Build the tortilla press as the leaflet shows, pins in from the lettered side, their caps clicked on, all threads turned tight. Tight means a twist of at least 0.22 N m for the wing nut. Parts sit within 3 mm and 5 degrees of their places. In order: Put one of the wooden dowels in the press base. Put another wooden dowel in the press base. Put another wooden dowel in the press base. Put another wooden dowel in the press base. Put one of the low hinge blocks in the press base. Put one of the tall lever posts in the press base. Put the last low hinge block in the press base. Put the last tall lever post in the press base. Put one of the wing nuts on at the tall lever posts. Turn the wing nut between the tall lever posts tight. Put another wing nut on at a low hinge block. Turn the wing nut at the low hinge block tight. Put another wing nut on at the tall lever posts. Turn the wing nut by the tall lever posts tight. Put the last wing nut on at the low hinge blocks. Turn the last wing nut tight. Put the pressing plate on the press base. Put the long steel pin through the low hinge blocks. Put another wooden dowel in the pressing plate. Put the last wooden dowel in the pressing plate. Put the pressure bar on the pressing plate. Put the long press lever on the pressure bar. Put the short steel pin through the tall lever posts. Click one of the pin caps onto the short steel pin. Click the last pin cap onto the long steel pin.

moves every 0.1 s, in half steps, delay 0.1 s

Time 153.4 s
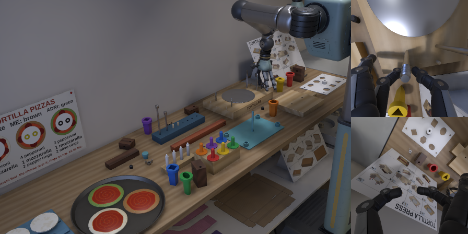C528 R668653804500600499485499401028t500476629i523602629m500522631r477603629e738566785 L608714742491600497454498589004t500513644i523422645m500492646r477411640e573600700

L499502497
hold
hold
L499500497
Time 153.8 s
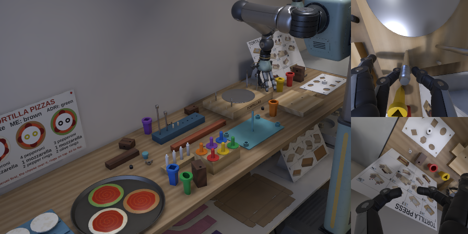C528 R668653804500600499485499401028t500476629i523602629m500522631r477603629e738566785 L608715742491600497455498589004t500513644i523422645m500492646r477411640e573600700

L499502497
hold
hold
hold
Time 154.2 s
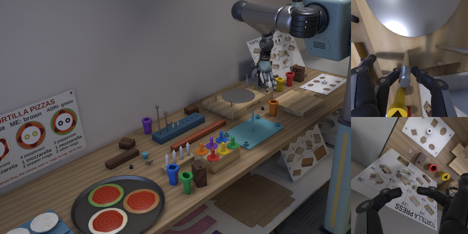C528 R668653804500600499485499401028t500476629i523602629m500522631r477603629e738566785 L608715742491600497455498589004t500513644i523422645m500492646r477411640e573600700

hold
L502494497
L499492497
L499490497
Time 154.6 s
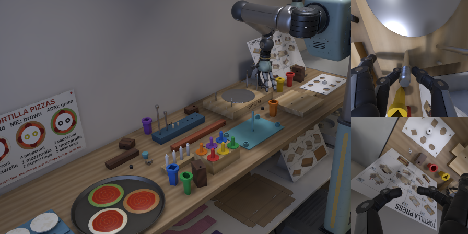C528 R668653804500600499485499401028t500476629i523602629m500522631r477603629e738566785 L608714742491600497455498589004t500513644i523422645m500492646r477411640e573600700

L499492497
L499494494
hold
hold
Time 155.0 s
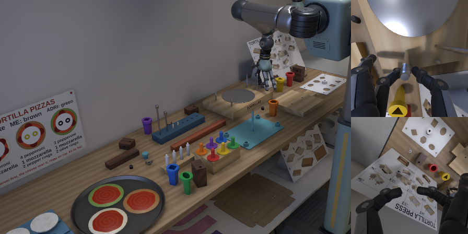C528 R668653804500600499485499401028t500476629i523602629m500522631r477603629e738566785 L608713742491600497455498589004t500513644i523422645m500492646r477411640e573599700

L499498497
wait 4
L501500498
L502502497
L502504497
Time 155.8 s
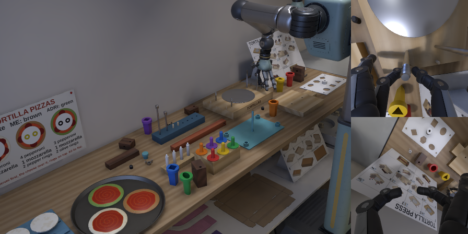C528 R668653804500600499485499401028t500476629i523602629m500522631r477603629e738566785 L608714742491600497455498589004t500513644i523422645m500492646r477411640e573599700

L501504496
L499502497
L499502497
hold
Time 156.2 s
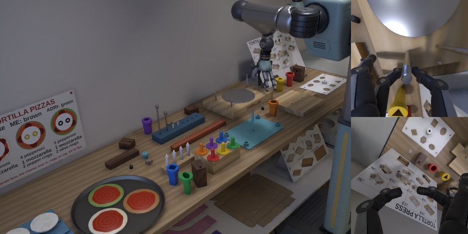C528 R668653804500600499485499401028t500476629i523602629m500522631r477603629e738566785 L608715742491600497454498589004t500513644i523422645m500492646r477411640e573600700

hold
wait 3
L498500499
hold
hold
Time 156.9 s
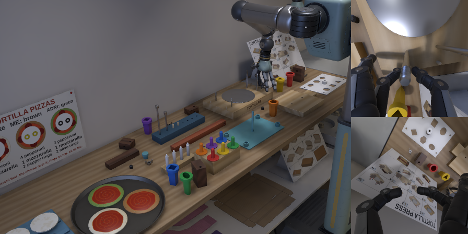C528 R668653804500600499485499401028t500476629i523602629m500522631r477603629e738566785 L608715742491600497455498589004t500513644i523422645m500492646r477411640e573600700

hold
L499502497
L499504497
hold
L501500498
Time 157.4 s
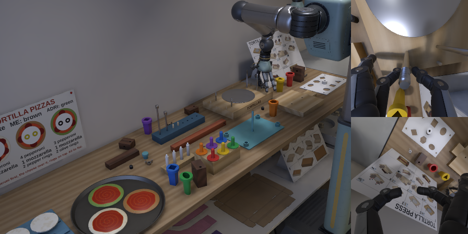C528 R668653804500600499485499401028t500476629i523602629m500522631r477603629e738566785 L608716742491600497455498589004t500513644i523422645m500492646r477411640e573601700

hold
hold
L499502497
L499504497
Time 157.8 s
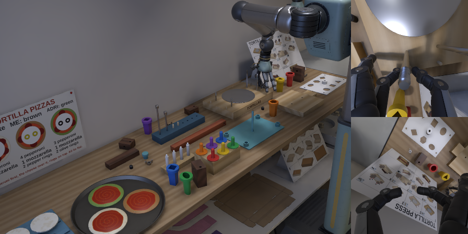C528 R668653804500600499485499401028t500476629i523602629m500522631r477603629e738566785 L608716742491600497455498589004t500513644i523422645m500492646r477411640e573601701

L501506496
L501506496
L499504497
hold
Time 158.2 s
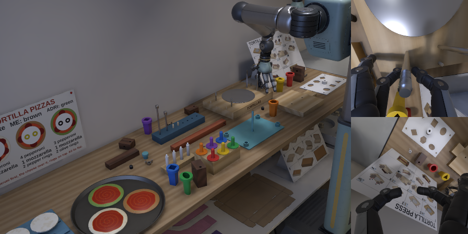C528 R668653804500600499485499401028t500476629i523602629m500522631r477603629e738566785 L608717742491600497455498589004t500513644i523422645m500492646r477411640e574602701

hold
Lt500496499m500506498
Lt500499499m500502499
Lt500501500m500499500
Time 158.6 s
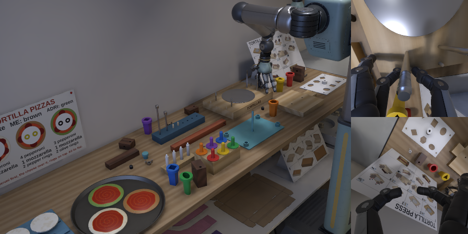C528 R668653804500600499485499401028t500476629i523602629m500522631r477603629e738566785 L608717742491600497455498589004t500513644i523422645m500492646r477411640e574602701

hold
Lt500501500m500499500
Lt500501500
Lt500503500m500497500
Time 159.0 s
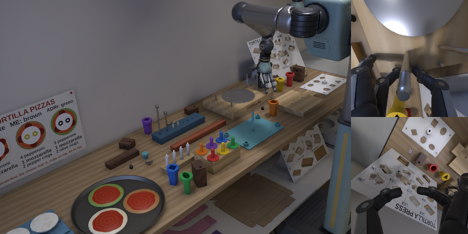C528 R668653804500600499485499401028t500476629i523602629m500522631r477603629e738566785 L608717742491600497455498589007t500515645i523422645m500490646r477411640e574602701

Lt500503500m500496500
Lm500497500
Lt500501500
Lt500499500
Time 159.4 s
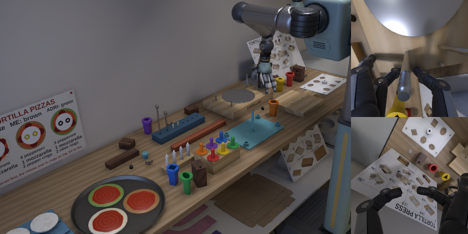C528 R668653804500600499485499401028t500476629i523602629m500522631r477603629e738566785 L608717742491600497455498589013t500518645i523422645m500487646r477411640e574602701

hold
hold
L501478496
L501462496
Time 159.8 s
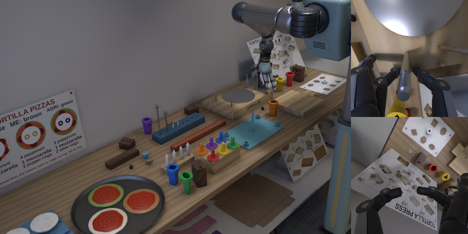C528 R668653804500600499485499401028t500476629i523602629m500522631r477603629e738566785 L608716742491600497455498589012t500517645i523422645m500487646r477411640e573601700

L499472497i500489494m500498500r500494496
L499490497t500501500i500486492m500497500r500493495
Li500486492
Li500488492r500494495
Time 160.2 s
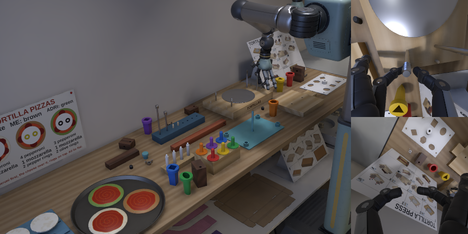C528 R668653804500600499485499401028t500476629i523602629m500522631r477603629e738566785 L608712742491600497454498589015t500517645i523409637m500485646r477405636e573599700

Li500491494r500495496
Li500492494
Lt500503501i500496497m500497501r500498498
Lt500517506i500505504m500483505r500505504
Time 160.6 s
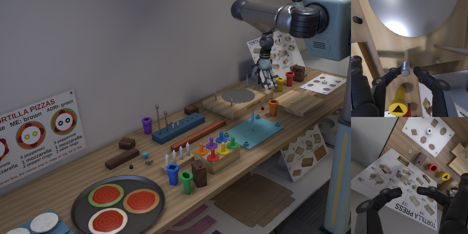C528 R668653804500600499485499401028t500476629i523602629m500522631r477603629e738566785 L608712742491600497455498589019t500519645i523401632m500483647r477402633e573599700

Lt500534506i500516511m500463505r500513509
Lt500549501i500522513m500458502r500518511
Lt500545495i500520510m500460496r500515508
Lt500530494m500473495r500513506
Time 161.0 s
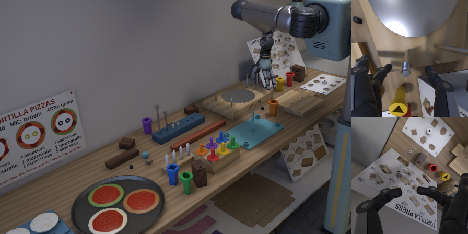C528 R668653804500600499485499401028t500476629i523602629m500522631r477603629e738566785 L608712742491600497455498589112t500565649i523423645m500436650r477420644e573599700

Lt500516495m500485496
hold
hold
L499470497t500498499i500505500m500503499r500505500
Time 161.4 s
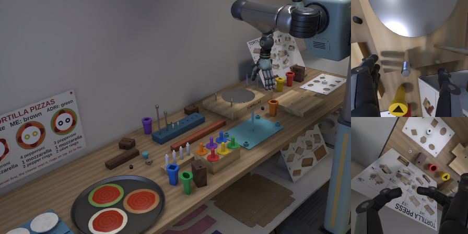C528 R668653804500600499485499401028t500476629i523602629m500522631r477603629e738566785 L608712742491600497455498589126t500575645i523426646m500426647r477425647e573599700

L499440497t500494500i500508501m500507500r500508500
L496414495499498497500t500491500i500510501m500509500r500510500
L487402491499496497500t500490499i500510500m500510499r500510499e482434473
L467404485499496497500t500491499i500511499m500510499r500510499
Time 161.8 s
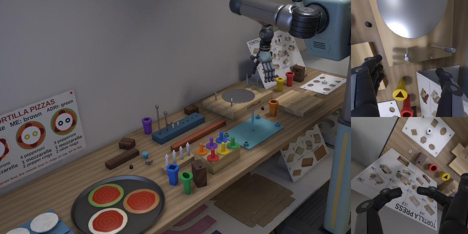C528 R668653804500600499485499401028t500476629i523602629m500522631r477603629e738566785 L607696742492600497453499588112t500566645i523437647m500437647r477437647e569587696

L445418475499496497500t500492500i500511500m500510500r500510500
L421448466499496497500t500494500i500510500m500510500r500510500
L406478461501496498500t500494500i500511500m500511500r500511500
L400500459501496498500t500493500i500511500m500511500r500511500
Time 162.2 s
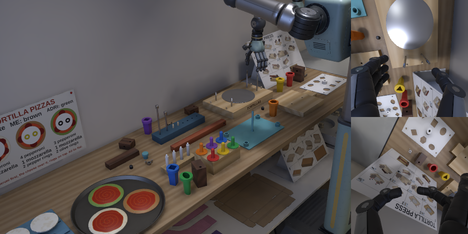C528 R668653804500600499485499401028t500476629i523602629m500522631r477603629e738566785 L588684734494600497450499587088t500557645i523452647m500451647r477451646e559579682

L400510459499496497500t500492499i500505500m500505500r500505500e454502435
L401518457499496497500t500491499i500505500m500505500r500505500e459506436
L403522458501496498500t500490500m500504500r500504500e464512439
L403526458501494498500t500501500i500501500m500501500r500501500
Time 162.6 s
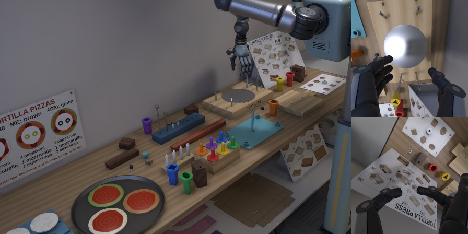C528 R668653804500600499485499401028t500476629i523602629m500522631r477603629e738566785 L569688727496600497448500585075t500549645i523457647m500457647r477457646e549581667

L403528458501494498500t500498500i500503500m500503500r500503500
L403530458501496498500t500501500i500501500m500501500r500502500
L404532459501496498500t500496500i500501500m500502500
L404534459501496498500t500494500
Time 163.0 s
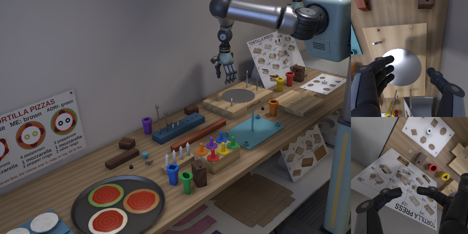C528 R667653804500600499485499401028t500476629i523602629m500522631r477603629e738566785 L546695718499600498445501583072t500548645i523459647m500458647r477459647e543585656

L406534461501496498500e485532466
L406534461501496498500t500498500i500502500m500502500r500501500e487536472
L409536460500496500500t500495500i500504500m500504500r500503500e490536476
L407538459500496500500t500499500i500501500m500500499r500499500e493544486
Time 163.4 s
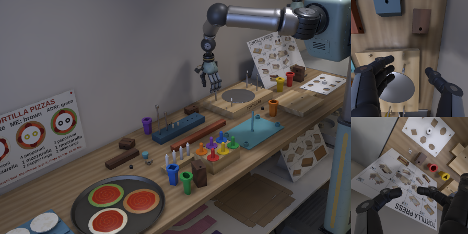C528 R667653803500600499485499401028t500476629i523602629m500522631r477603629e738566785 L525703710500600498442502582064t500543645i523461647m500461647r477460647e540593648

L409538463501496498500t500499500i500499500m500499500r500499500e494546491
L414542463e499548502
L423544467502498501500e500546510
L449540475e503536514
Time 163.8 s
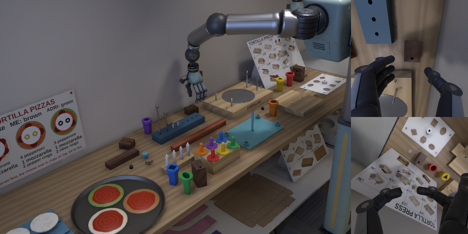C528 R667653803500600500485500401028t500476629i523602629m500522631r477603629e738566785 L507713702502600499440502580066t500542645i523460647m500459647r477459647e540602647

L475532488e504528515
L493520496
L501508498
L501502498
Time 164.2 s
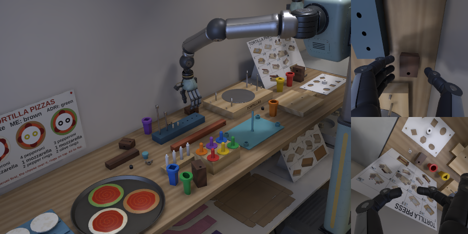C528 R667653803500600499485499401028t500476629i523602629m500522631r477603629e738566785 L505717702501600499440502580066t500542645i523460647m500459647r477459647e540606648

hold
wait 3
L503498499
L504498501
hold
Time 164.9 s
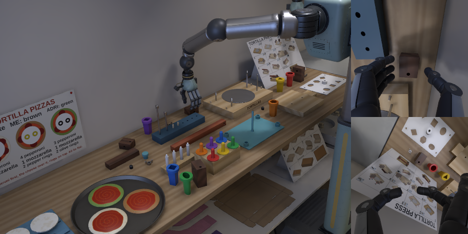C528 R667653803500600499485499401028t500476629i523602629m500522631r477603629e738566785 L505717702501600499440501580066t500542645i523460647m500459647r477459647e540606649

hold
hold
L509506501500496500500
L512514503
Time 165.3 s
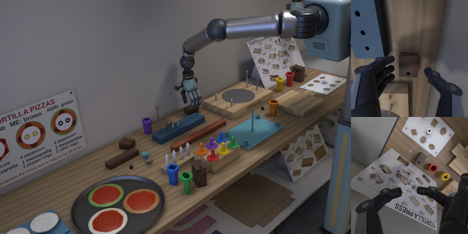C528 R667653803500600499485499401028t500476629i523602629m500522631r477603629e738566785 L506718702501600499440502580066t500542645i523460647m500459647r477459647e540607649

L511524502500496500500
L506528499
L502526497
L501518498
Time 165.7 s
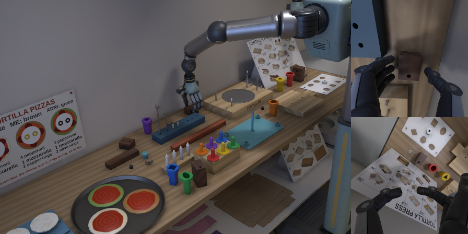C528 R667653804500600499485499401028t500476629i523602629m500522631r477603629e738566785 L507724703501600499438502579066t500542645i523460647m500459647r477459647e541610651

hold
L501500498
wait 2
Lt500498500i500502500m500502500r500502500
Lt500495500i500505500m500505500r500505500
hold
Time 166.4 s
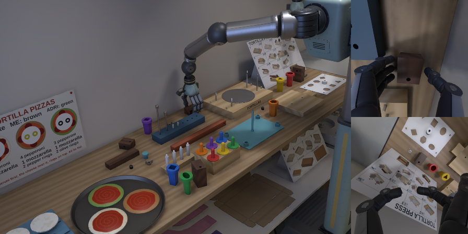C528 R667653803500600499485499401028t500476629i523602629m500522631r477603629e738566785 L507725703501600499438502579064t500542645i523460647m500460647r477460647e541611651

Lt500495500i500505500m500505500r500505500
Lt500495500i500505500m500505500r500505500
Lt500495500i500505500m500505500r500505500
Lt500495500i500505500m500505500r500505500
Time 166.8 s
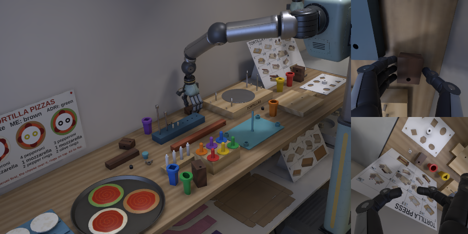C528 R667653803500600499485499401028t500476629i523602629m500522631r477603629e738566785 L507725703501600499438502579052t500536645i523467647m500467647r477467647e541611651

Lt500495500i500505500m500505500r500505500
Lt500499500i500505500m500505500r500505500
Lt500495499i500502500m500502500r500502500
Lt500484496i500506498m500507498r500506498
Lt500474492i500511497m500511497r500511497
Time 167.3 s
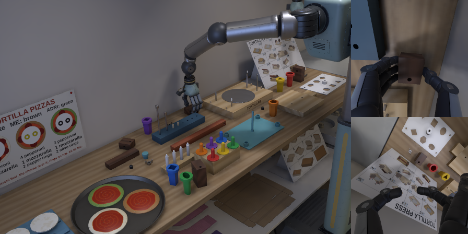C528 R667653803500600499485499401028t500476629i523602629m500522631r477603629e738566785 L507725703501600499438502579045t500533645i523470647m500470647r477470646e541611651

L501496498t500472490i500513496m500513496r500513496
L502488497t500472491i500515497m500515497r500515497
L502482497t500473491
L503484499
L503490499i500515496m500515496
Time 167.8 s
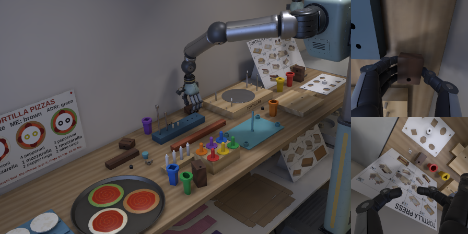C528 R667653803500600499485499401028t500476629i523602629m500522631r477603629e738566785 L507723703501600499438502579044t500532644i523470647m500470647r477470647e541610650

L501494498
L501496498
hold
hold
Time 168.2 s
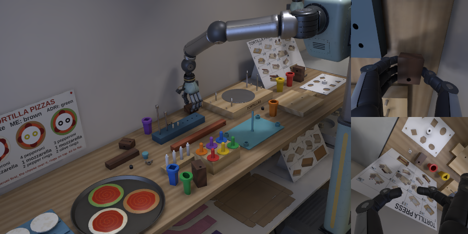C528 R667653804500600499485499401028t500476629i523602629m500522631r477603629e738566785 L507722703501600499438502579044t500532644i523470647m500470647r477470647e541609650

L513476499
L527452504
L548438511500496500500
L568434514500494500500
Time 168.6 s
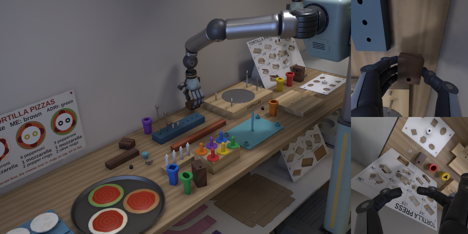C528 R667653803500600499485499401028t500476629i523602629m500522631r477603629e738566785 L512714704501600499437502578044t500532644i523470647m500470647r477470647e539604646

L580432518500494500500
L583434517498494499500
L581438516e502468504
L574448516500496500500e503472507
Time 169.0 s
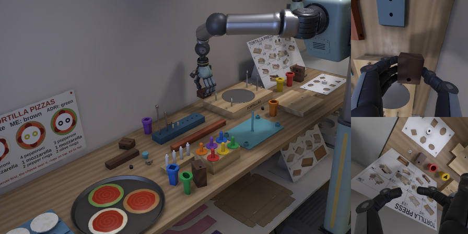C528 R667653803500600499485499401028t500476629i523602629m500522631r477603629e738566785 L531698708500600498434501575044t500532644i523470647m500470647r477470647e539597642

L554470513501496498500
L533494505
L513504502
L504506498
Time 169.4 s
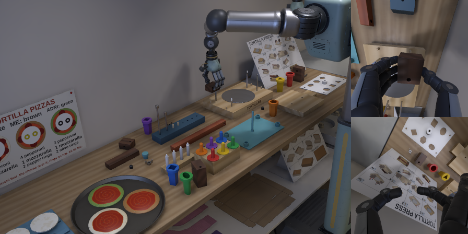C528 R667653804500600499485499401028t500476629i523602629m500522631r477603629e738566785 L537697710501600499433502574044t500532644i523470647m500470647r477470647e539595643

hold
L501500498
hold
hold
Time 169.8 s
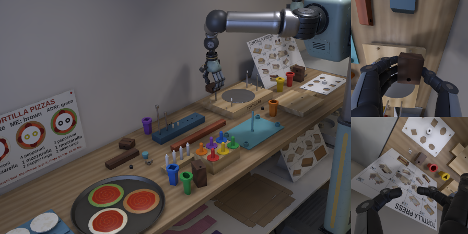C528 R667653803500600499485499401028t500476629i523602629m500522631r477603629e738566785 L537697710501600499433502574044t500532644i523470647m500470647r477470647e539596643

hold
L501504498
L501510498498500499500
L501512498
L501510498
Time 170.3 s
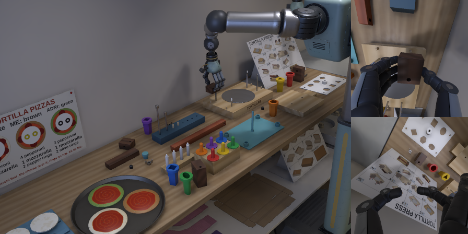C528 R667653803500600499485499401028t500476629i523602629m500522631r477603629e738566785 L537699710502600498433503574044t500532644i523470647m500470647r477470647e539597644

L501506498
L501504498
L501502498
L501500498498500499500
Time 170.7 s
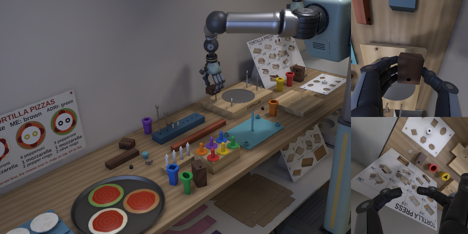C528 R667653803500600499485499401028t500476629i523602629m500522631r477603629e738566785 L537701710502600498433503574044t500532644i523470647m500470647r477470647e539597645

hold
hold
hold
hold
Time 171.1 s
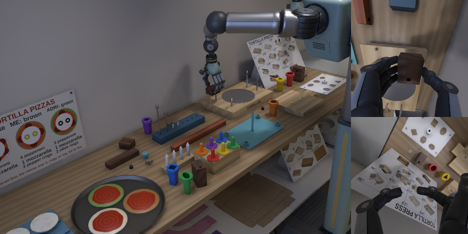C528 R667653804500600499485499401028t500476629i523602629m500522631r477603629e738566785 L537701710502600497433504574044t500532644i523470647m500470647r477470647e539597645

hold
L504500498503500499500
hold
L503502499
L503502499
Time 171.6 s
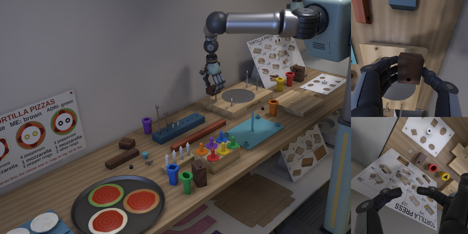C528 R667653803500600499485499401028t500476629i523602629m500522631r477603629e738566785 L537701710503600498433503574044t500532644i523470647m500470647r477470647e539598645

L503504499
L503504499
L501504498
L501504498
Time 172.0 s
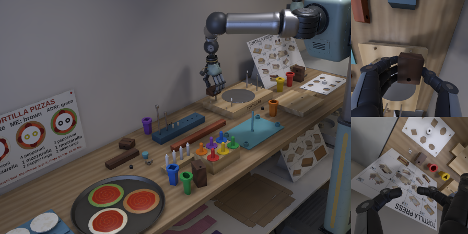C528 R667653804500600499485499401028t500476629i523602629m500522631r477603629e738566785 L538703711503600498433503574044t500532644i523470647m500470647r477470647e539599645

L502502497
hold
hold
L498504499501500496500
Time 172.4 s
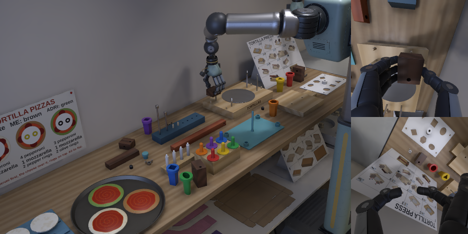C528 R667653804500600499485499401028t500476629i523602629m500522631r477603629e738566785 L538703710503600498433503574044t500532644i523470647m500470647r477470647e539599645

L496510499500500493500
L497512498
L499512497499500497500
L499510497501500498500
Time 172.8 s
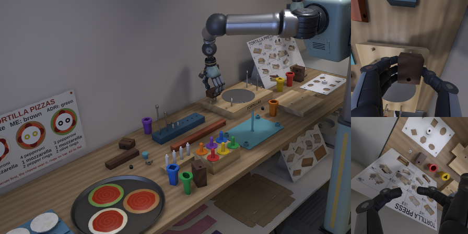C528 R667653804500600499485499401028t500476629i523602629m500522631r477603629e738566785 L537706711507600498433506574044t500532644i523470647m500470647r477470647e539601646

L502508497
L504506498499500504500
L506504499500500507500
hold
